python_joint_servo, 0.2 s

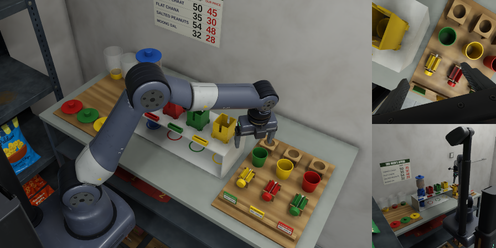R joints 37 41 61 8 73 -83, 521 -312 208, 14 6 -99, 69 -72 6, 98. Torso joints 541. Base. Camera -264 -594 1053, 59 42 -69, 58 -81 1
arm.servo_j([0.648, 0.716, 1.071, 0.139, 1.278, -1.456])
arm.gripper.move(0.098)
torso.move(0.541)
base.move(0.000, 0.000, 0.000)

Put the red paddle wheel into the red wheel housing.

arm.servo_j([0.672, 0.775, 1.022, 0.118, 1.296, -1.627])
